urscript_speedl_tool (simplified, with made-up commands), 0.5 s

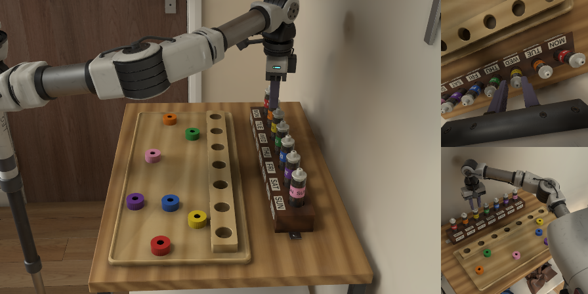R 139 543 1102, 1 100 0, 10 0 100, 27. Base. Camera 696, 1 53 85, 100 -2 0

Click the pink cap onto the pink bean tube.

speedl(in_tool([0.208, -0.056, 0.039, 0.01, 0.01, 0.00]), a=5)
rq_move(143)
set_base([0.000, 0.000, 0.000])
